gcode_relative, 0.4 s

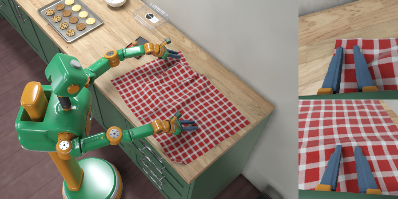R 638 63 925, 77 39 -51, 45 -89 0, 24. L 537 519 925, 66 41 -63, 52 -85 -1, 19. Camera 519 -808 2439, -6 55 -83, 100 8 -2

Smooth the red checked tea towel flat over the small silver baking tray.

T1 G91 G1 X-0.4 Y0.1 Z0.0
T2 G91 G1 X-28.3 Y17.7 Z0.1 A-1.0 B1.6 C6.3 S19.4
